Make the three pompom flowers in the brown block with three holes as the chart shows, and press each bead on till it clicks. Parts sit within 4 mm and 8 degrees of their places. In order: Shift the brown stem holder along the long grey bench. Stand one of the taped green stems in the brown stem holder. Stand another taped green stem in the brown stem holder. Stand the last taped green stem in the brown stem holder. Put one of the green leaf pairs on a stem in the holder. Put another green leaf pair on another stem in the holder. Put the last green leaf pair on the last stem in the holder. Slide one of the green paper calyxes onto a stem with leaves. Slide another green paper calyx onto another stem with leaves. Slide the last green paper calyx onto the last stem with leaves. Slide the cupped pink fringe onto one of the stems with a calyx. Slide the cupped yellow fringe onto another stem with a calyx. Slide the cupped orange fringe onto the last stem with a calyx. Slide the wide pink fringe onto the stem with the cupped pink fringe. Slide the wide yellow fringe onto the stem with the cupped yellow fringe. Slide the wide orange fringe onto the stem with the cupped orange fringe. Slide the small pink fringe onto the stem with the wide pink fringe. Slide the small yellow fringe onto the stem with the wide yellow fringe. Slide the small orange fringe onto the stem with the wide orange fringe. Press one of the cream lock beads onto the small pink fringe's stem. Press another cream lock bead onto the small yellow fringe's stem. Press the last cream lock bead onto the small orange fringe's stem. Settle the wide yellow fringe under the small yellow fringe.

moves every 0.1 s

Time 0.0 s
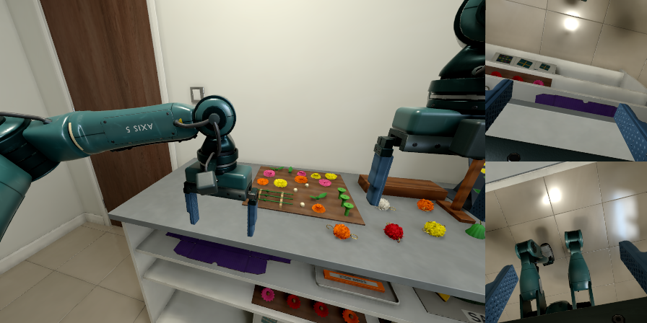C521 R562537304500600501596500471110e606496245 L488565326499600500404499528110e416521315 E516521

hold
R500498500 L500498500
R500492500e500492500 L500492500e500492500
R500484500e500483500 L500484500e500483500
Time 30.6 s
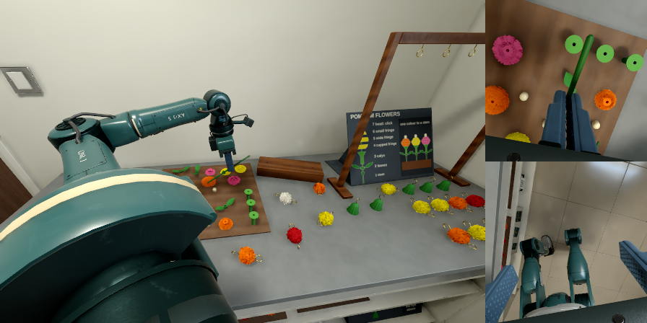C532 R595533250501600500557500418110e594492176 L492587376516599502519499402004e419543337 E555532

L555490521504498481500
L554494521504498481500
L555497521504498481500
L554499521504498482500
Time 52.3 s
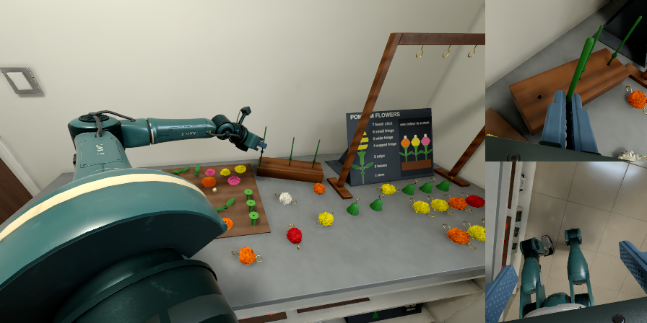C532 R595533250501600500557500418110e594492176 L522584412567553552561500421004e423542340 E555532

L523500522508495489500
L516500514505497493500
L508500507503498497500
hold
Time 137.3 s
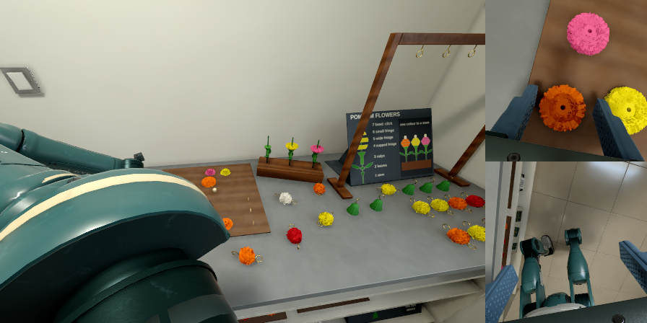C532 R595533250501600500557500418110e594492176 L422617378493582557599500514061e401519300 E555532

L500516499e496513503
L501512500e497512503
L501507500e499507503
L500503500
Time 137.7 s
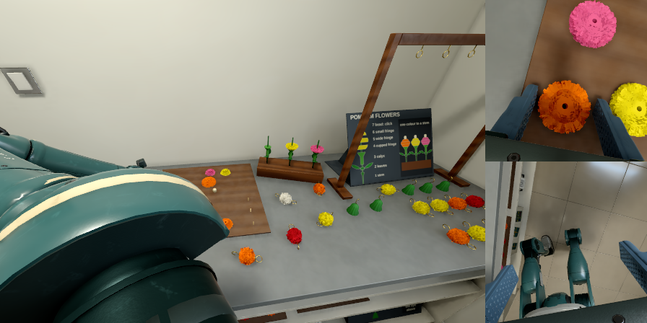C532 R595533250501600500557500418110e594492176 L422621378493582557599500514061e400523301 E555532

L500500500500500501500
L500499500500500501497
hold
L500500500500500500497
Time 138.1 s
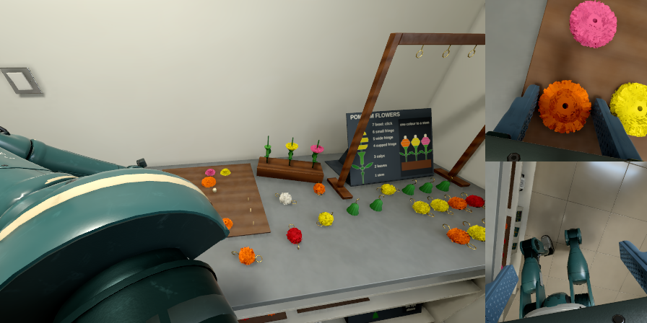C532 R595533250501600500557500418110e594492176 L422621378492582557599500514055e400523301 E555532

hold
L500500500500500500497
hold
L500500500500500500497
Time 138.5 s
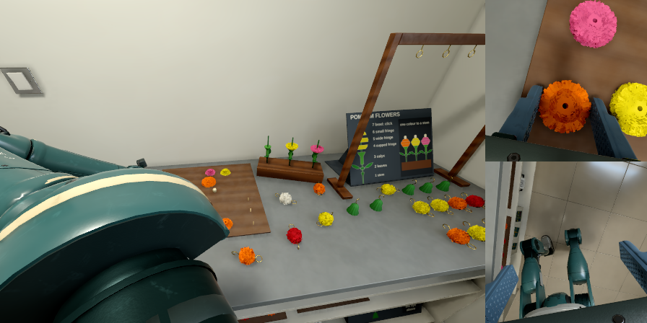C532 R595533250501600500557500418110e594492176 L422621378492582557599500514049e400523301 E555532

hold
L500500500500500500497
hold
L500500500500500500497
L500500500500500500497
L500500500500500500497
L500500500500500500497
L500500500500500500497
L500499500
L500490500500500500497
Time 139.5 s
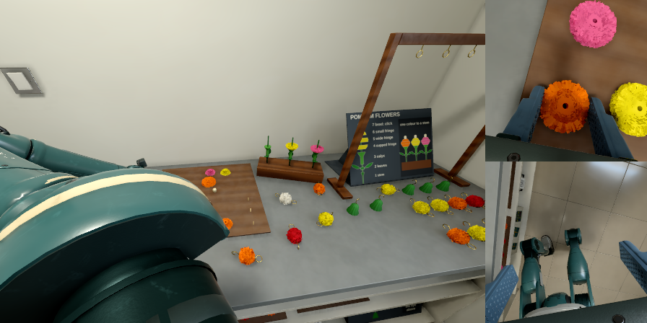C532 R595533250501600500557500418110e594492176 L422620378492582557599500514047e400523301 E555532

L503481501
L516474506500501500500
L531472512500503500500
L542474516500504499500
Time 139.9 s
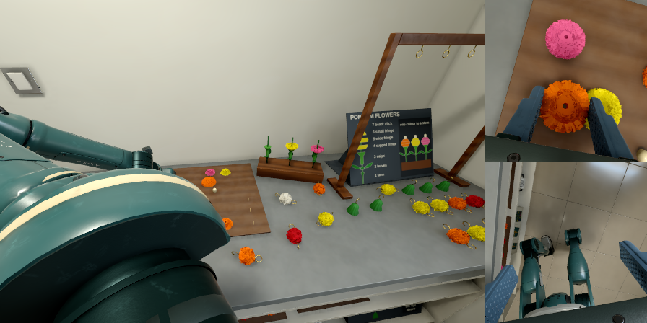C532 R595533250501600500557500418110e594492176 L431609381493582557599500511047e402516302 E555532

L546476517500505500500
L546477517500505500500e511496522
L547476517500505500500e512498523
L546476518500504500500
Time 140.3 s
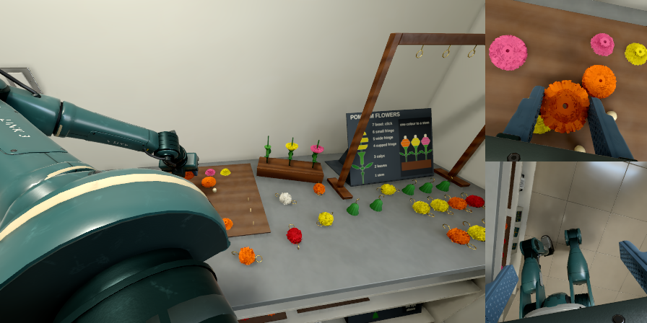C532 R595533250501600500557500418110e594492176 L451599389497582557600500504047e407514311 E555532

L546477518500504500500
L547476518500505499500
L546476518501505499500
L546476518501505500500
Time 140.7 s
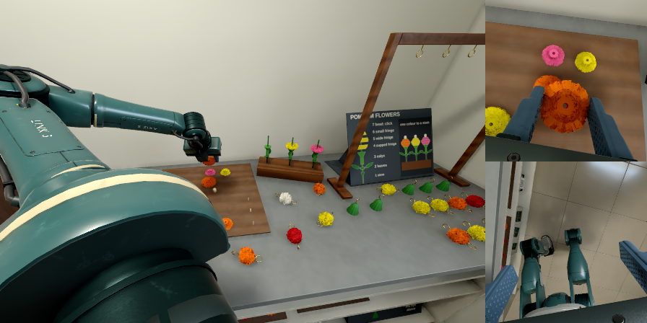C532 R595533250501600500557500418110e594492176 L470589396501582557600500498047e412519322 E555532

L546477518500504500500
L547477518500504500500
L547477518501505500500
L548478518501505500500
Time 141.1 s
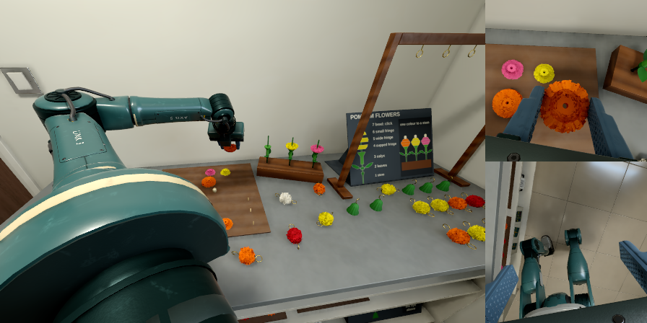C532 R595533250501600500557500418110e594492176 L490580404505582557600500491047e420530335 E555532

L549481518500505500500
L550487519500505500500
L551491520501505499500e554551528
L550495520501505500500e556538521
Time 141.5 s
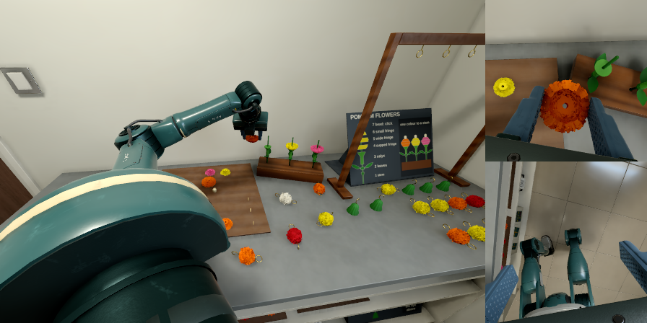C532 R595533250501600500557500418110e594492176 L511575412509582556599500484047e439552349 E555532

L549497518501505500500e554523516
L539500514e543513510
L526500510502502500500e527507505
L512500505e513503502
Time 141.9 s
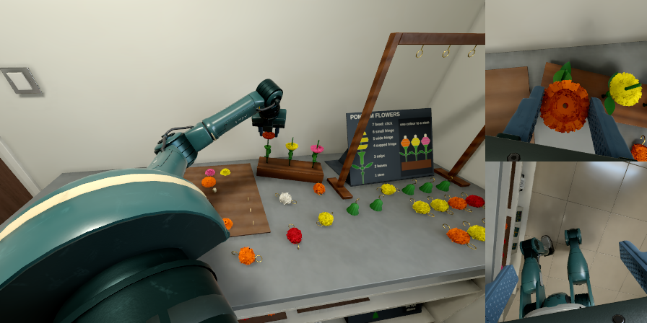C532 R595533250501600500557500418110e594492176 L525574417511582556598500480047e457558354 E555532

hold
hold
L500500500
L501500501
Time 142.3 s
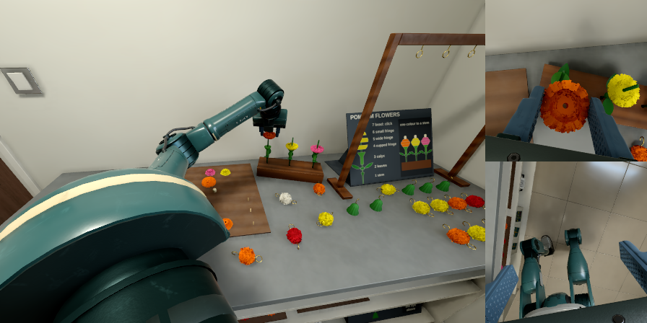C532 R595533250501600500557500418110e594492176 L525575417511582556598500480047e458559354 E555532

L501500508
L501501515500501499500
L501501522
L501502524
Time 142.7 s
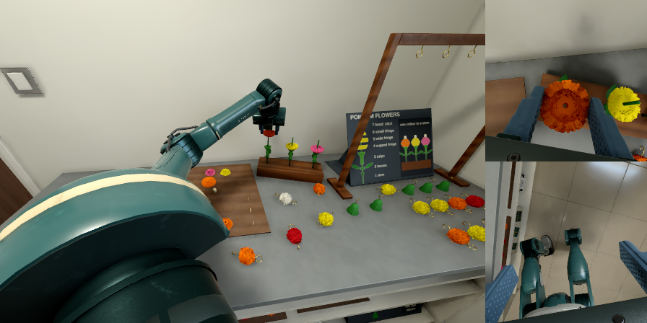C532 R595533250501600500557500418110e594492176 L526575424513582556598499479047e461559354 E555532

L501505518
L500507511
L500509504
L500512501
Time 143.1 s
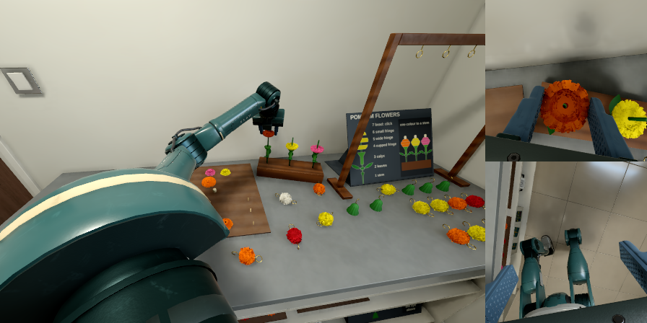C532 R595533250501600500557500418110e594492176 L526578428513582556598499479047e463559355 E555532

L502520500
L503527499
L503529499
L502525499
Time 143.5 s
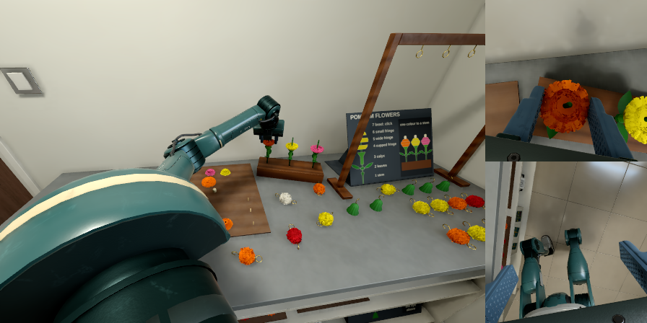C532 R595533250501600500557500418110e594492176 L527589428513582556598500479047e462563354 E555532

L502514499
L501505500
hold
hold
L500501501500500500500
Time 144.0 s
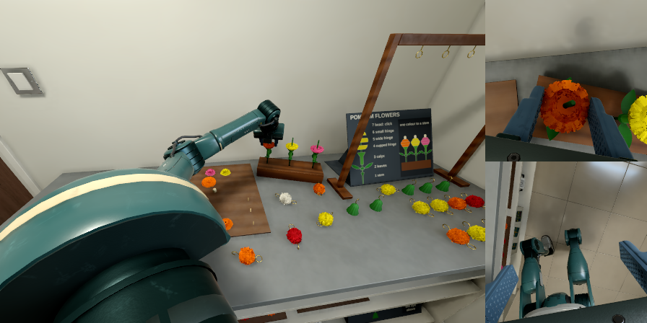C532 R595533250501600501557500418110e594492176 L527591428513581557598500479047e462564354 E555532

hold
L500501500
L500501500
L500500500
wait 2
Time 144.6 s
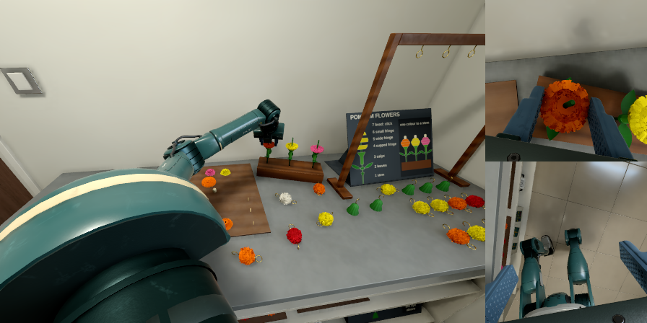C532 R595533250501600500557500418110e594492176 L527590428513581557598500479047e462564353 E555532

hold
L500501500500500500511
hold
hold
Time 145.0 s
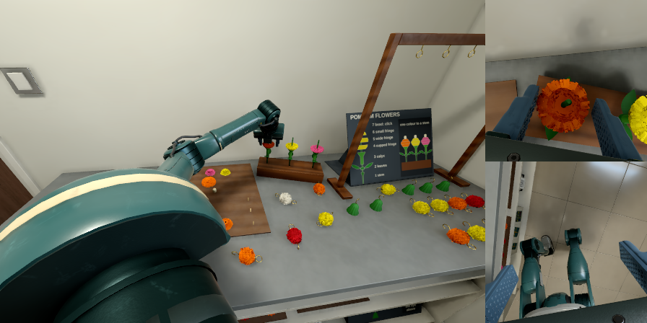C532 R595533250501600500557500418110e594492176 L527591428513581557598500479058e462564353 E555532

hold
hold
L499495497
L498488491499500500500
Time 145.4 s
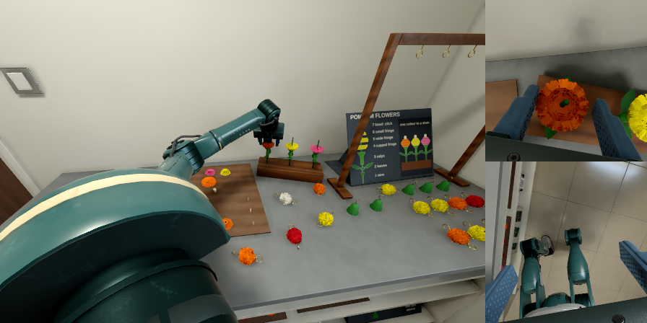C532 R595533250501600500557500418110e594492176 L527589427513581557598500479058e461563353 E555532

L494477482
L489467475499501500504
L476468476500503500500
L461478482500506500503
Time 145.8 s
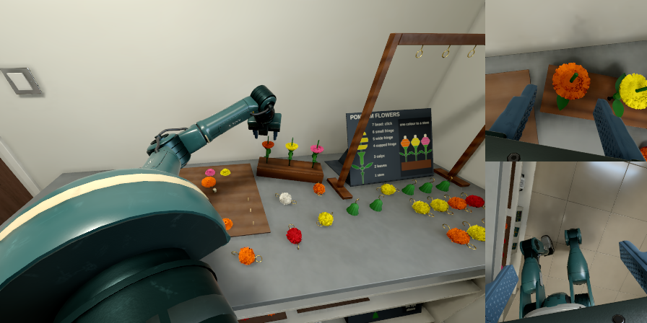C532 R595533250501600500557500418110e594492176 L520577418514581556597499476065e453559353 E555532

L450492488499508500500
L446500491499509500500
L447506492500510500500
L448511493500510500500e454437464
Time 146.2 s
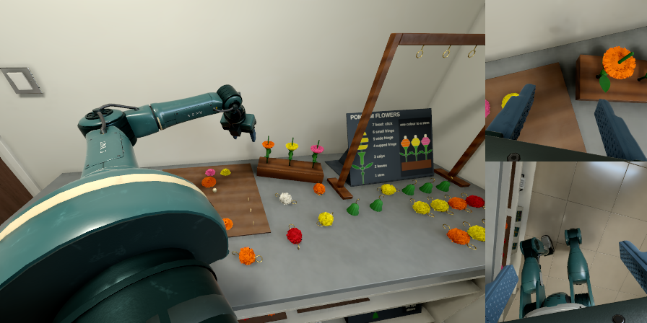C532 R595533250501600500557500418110e594492176 L498578414521582554593500463065e428540343 E555532

L448516493500509500500
L448520494499508500500
L449523494500508500500
L450523495500508500500
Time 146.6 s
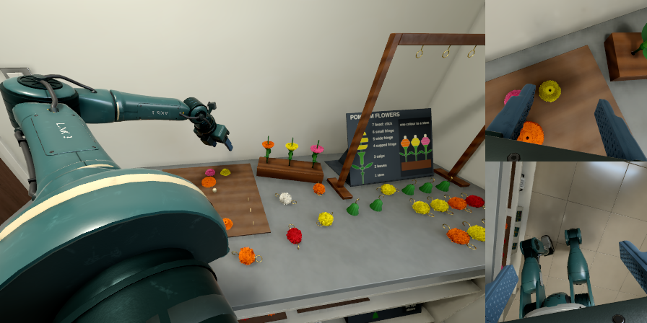C532 R595533250501600500557500418110e594492176 L476587411528582550588500452065e416523329 E555532

L450522495500509500500
L450522495500509500500
L450523495500509501500
L450523494500509501500e482519482
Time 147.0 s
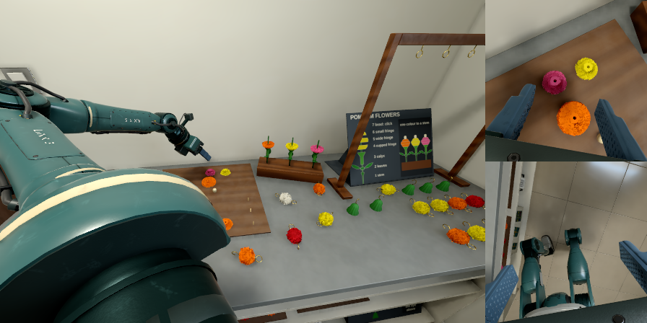C532 R595533250501600500557500418110e594492176 L456596409534582546581499441065e409523321 E555532

L451523494500509501500e483524483
L450523494501509501500e485526485
L451523494500508501500e488526487
L451523494500508501500e492524492
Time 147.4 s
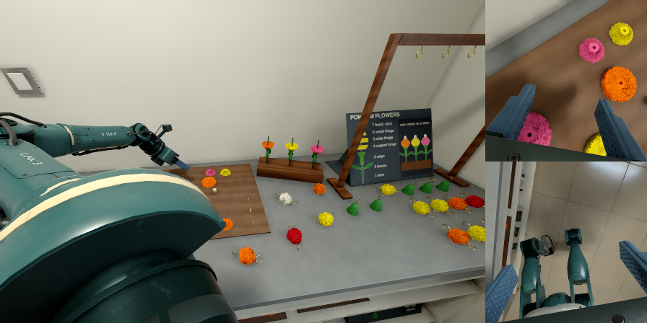C532 R595533250501600501557500418110e594492176 L435606406540582542573499432065e403534314 E555532

L459519495500507501500e495521495
L469514497500506501500e498515497
L483507498
L493503499
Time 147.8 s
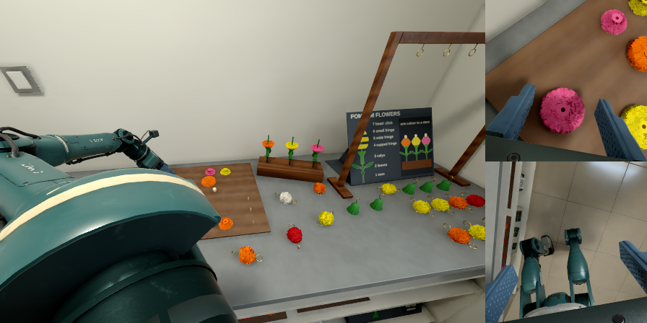C532 R595533250501600500557500418110e594492176 L424610404542582539568499427065e401540313 E555532

L499500500500500500500
hold
hold
L500504500
L501511499501500501500
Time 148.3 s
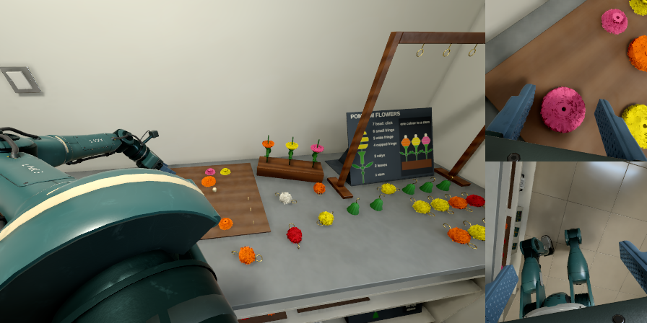C532 R595533250501600500557500418110e594492176 L424611404542582539568499427065e401541313 E555532

L501517498
L501520498
L501518499
L500515499
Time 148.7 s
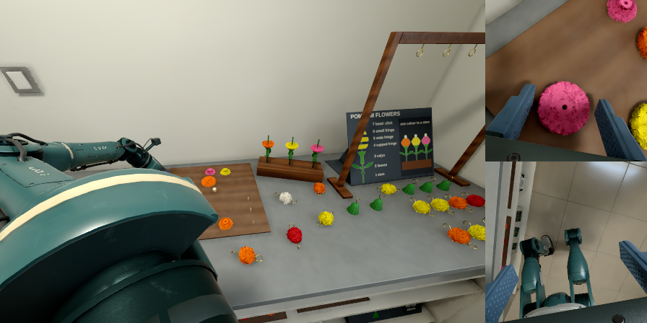C532 R595533250501600500557500418110e594492176 L424618404542582539568500427065e402543314 E555532

L500510499
L500504500
hold
L500500500500500500497
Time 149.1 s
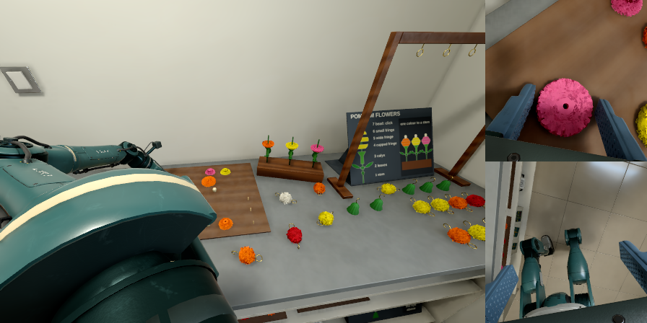C532 R595533250501600500557500418110e594492176 L424621404542582539568500427065e402544314 E555532

L500500500
L500500500500500500497
hold
L500500500500500500497
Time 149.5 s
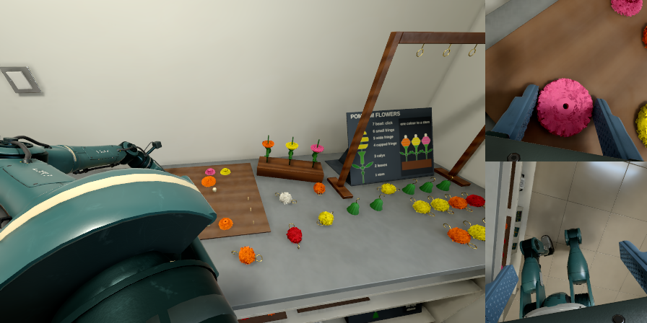C532 R595533250501600500557500418110e594492176 L424621404542582539568500427059e402544314 E555532

hold
L500500500500500500497
hold
L500500500500500500497
hold
L500500500500500500497
L500500500500500500497
L500500500500500500497
hold
L500500500500500500497
hold
L500494500
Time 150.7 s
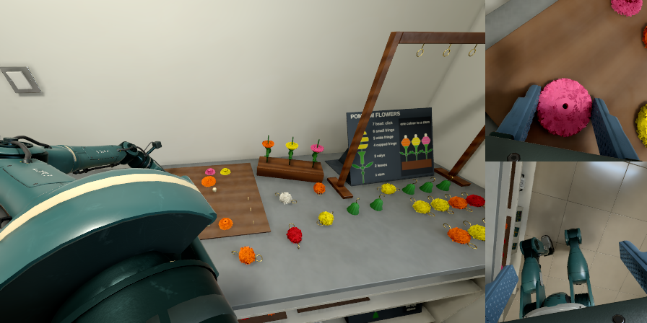C532 R595533250501600500557500418110e594492176 L424621404542582539568500427055e402544314 E555532

L501484500
L511476500
L527472501
L540472501
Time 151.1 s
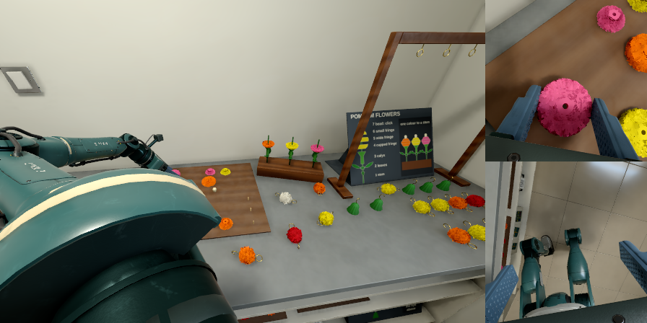C532 R595533250501600500557500418110e594492176 L429612404542582539568501427055e402539313 E555532

L547474501e504481504
L550475501e506484508
L549475502500500499500
L549476502
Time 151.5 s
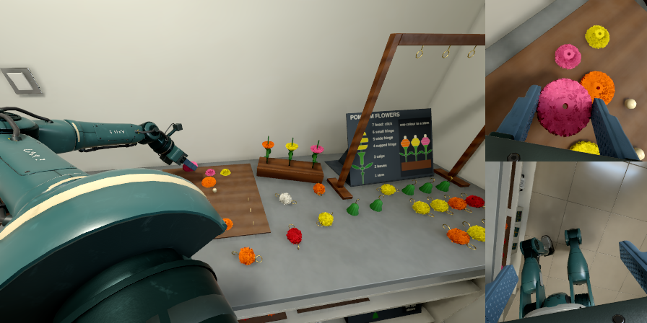C532 R595533250501600500557500418110e594492176 L449602405541582539568501427055e404532316 E555532

L550475502
L549476501
L549476501
L549475502e512500517
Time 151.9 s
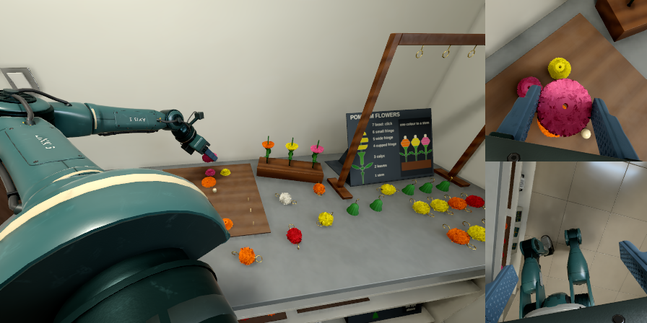C532 R595533250501600500557500418110e594492176 L470592406541582540568501427055e409527323 E555532

L549475502500501499500
L548476502
L550478501
L551480501
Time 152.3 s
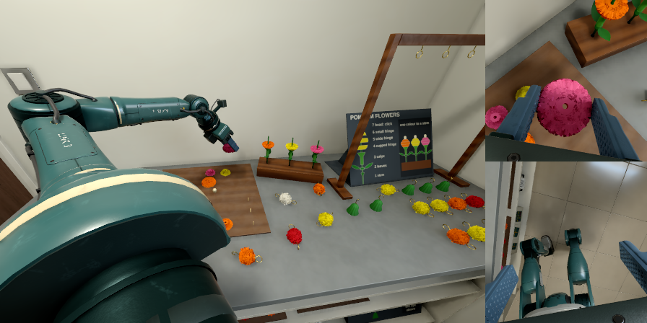C532 R595534250501600500557500418110e594492176 L491582407542582540568501427055e416530332 E555532

L551483502
L552486502
L554490502
L554494502
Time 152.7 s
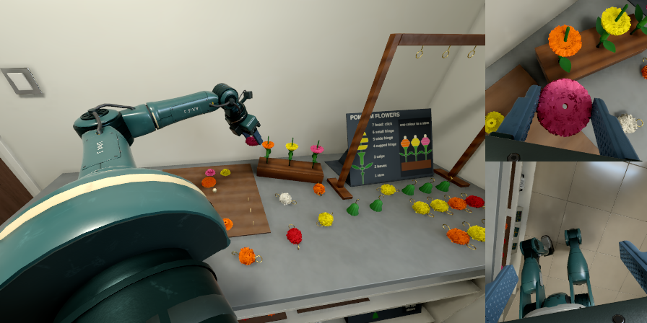C532 R595534250501600500557500418110e594492176 L513576408542582540568501427055e429542344 E555532

L555497502
L555498502500500500500
L555499502
L554500502
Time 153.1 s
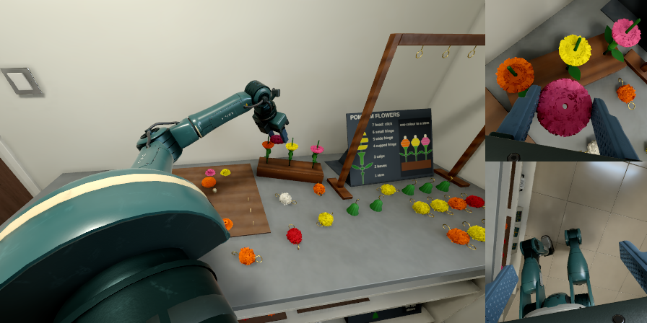C532 R595534250501600500557500418110e594492176 L536575409542582539568500427055e451556353 E555532

L555500502
L554500502
L553500502
L545499502
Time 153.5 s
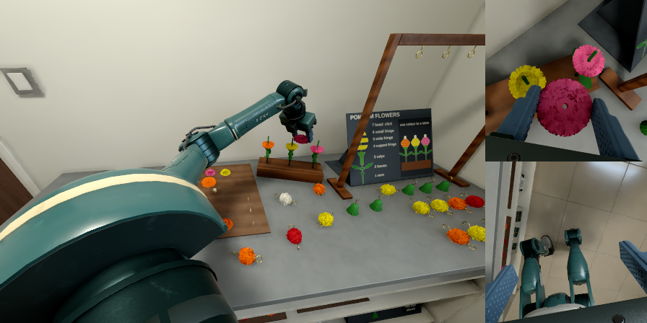C532 R595534250501600500557500418110e594492176 L559575410542582539568500427055e475558355 E555532

L532500501
L517500501
L507500501
hold
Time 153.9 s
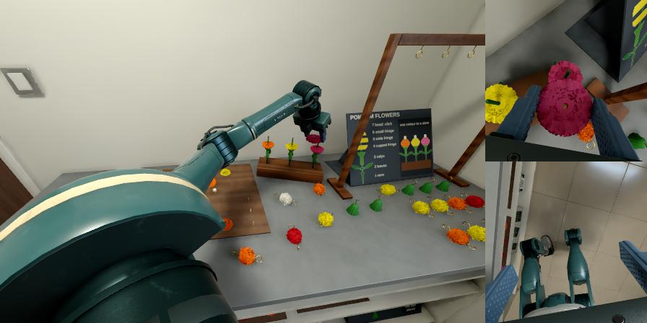C532 R595534250501600500557500418110e594492176 L568575410542582539568501427055e484557354 E555532

L500500500
hold
L503500503
L509501508
L515501514499500499500
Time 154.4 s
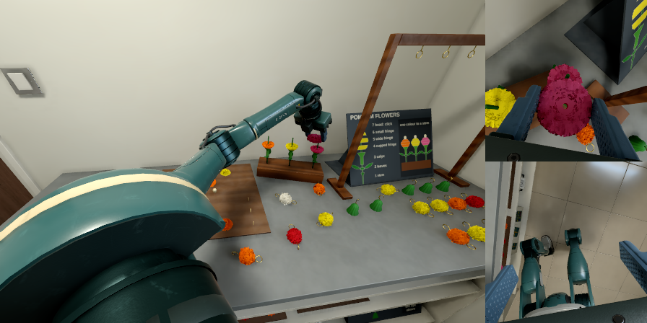C532 R595534250501600500557500418110e594492176 L569575411542582539568501427055e486557354 E555532

L518501518
L515503515500500500500
L510506509
L505509505
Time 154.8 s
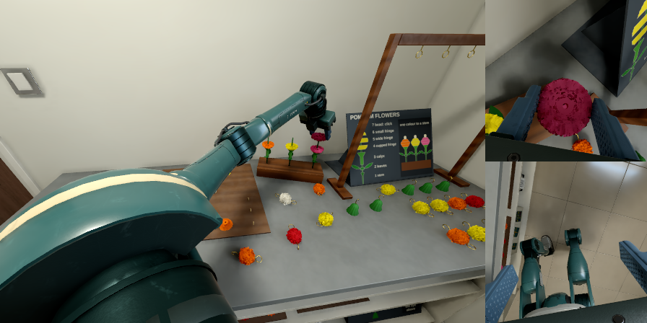C532 R595534250501600500557500418110e594492176 L575577417542582539568500427055e496553352 E555532

L502510502
L501514500
L500519500
L500521500
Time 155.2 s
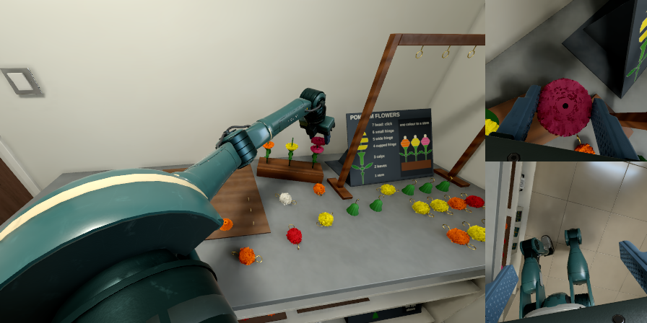C532 R595534250501600500557500418110e594492176 L576582418542582539568500427055e496556351 E555532

L500519500
L500513500
L500506500
hold
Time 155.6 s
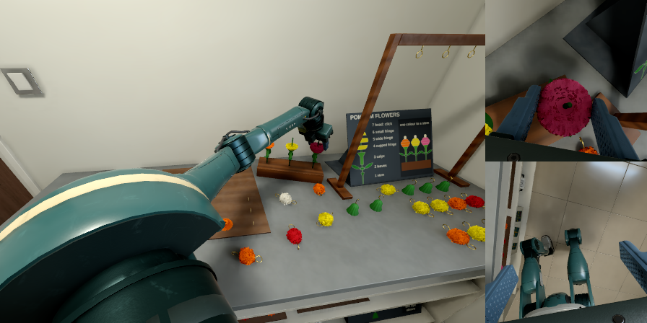C532 R595534250501600500557500418110e594492176 L576588418542582539568500427055e495558351 E555532

L500502500500500500497
L500502500500500500511
hold
hold
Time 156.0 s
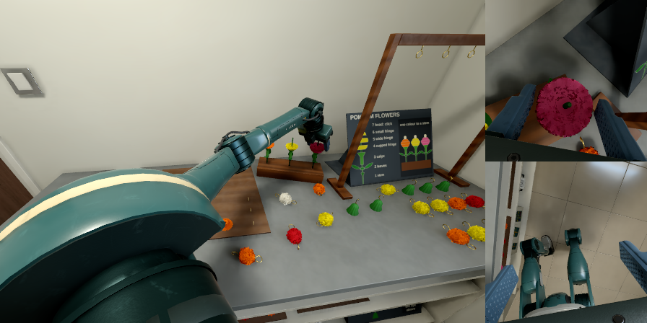C532 R595534250501600500557500418110e594492176 L576588418542582539568500427066e495559351 E555532

hold
hold
L497494498
L493486494
L484477488
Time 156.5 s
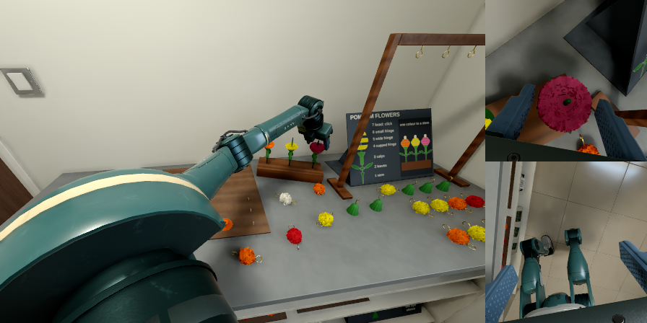C532 R595534250501600500557500418110e594492176 L575585417542582539568500427066e493558352 E555532

L473470483
L461475483499502500500
L452487485499503501500
L447497487499504501500
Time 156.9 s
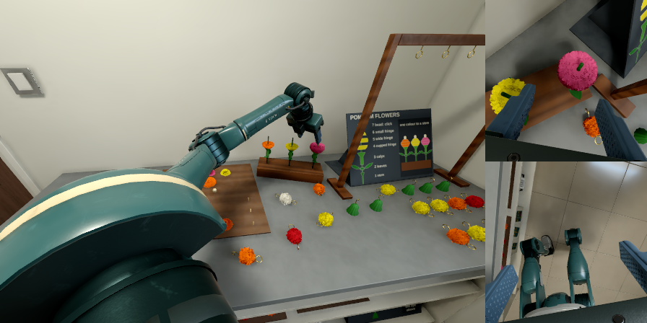C532 R595534250501600500557500418110e594492176 L560576410543582538567500425066e475558355 E555532

L445500487500504500500
L445501487500504500500
L445501488499504500500
L445502488499504500500
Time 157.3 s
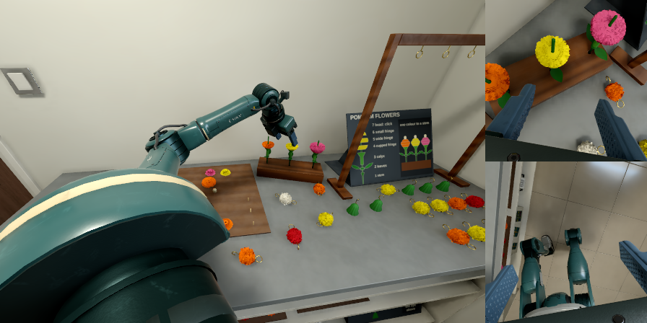C532 R595534250500600500557500418110e594492176 L537576405545582536562500422066e449556353 E555532

L445503488499504500500
L446505488499504500500
L446509488500503500500e449452467
L446513488500503500500e458454464
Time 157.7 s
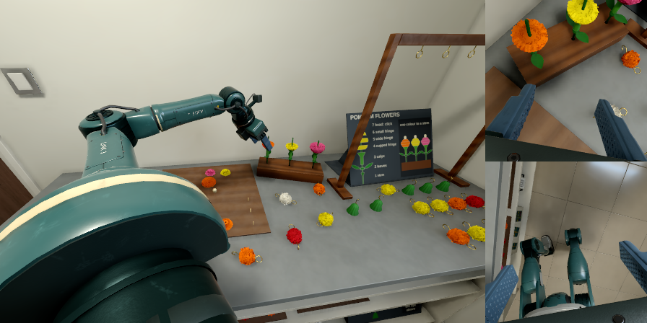C532 R595534250500600500557500418110e594492176 L515578399547582534558500419066e425539341 E555532

L447516489500503500500
L449520489499504501500
L450523489500504500500
L451524490500503500500
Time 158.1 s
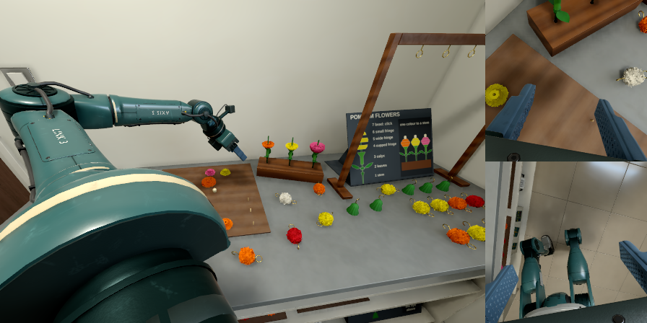C532 R595533250501600500557500418110e594492176 L493586394549582531554500416066e413525327 E555532

L451525490500503501500
L451525490500503501500
L451525489500504501500
L451525489500504500500e483513476
